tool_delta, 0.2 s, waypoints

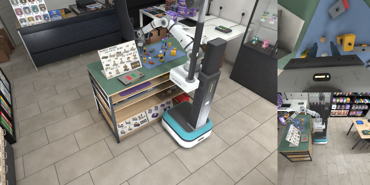R -7 1036 1935, 0 100 0, 36 0 93, 43. Base. Camera 1120, -3 65 76, 100 4 0

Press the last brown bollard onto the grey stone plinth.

R501497530499500499500 B500500500
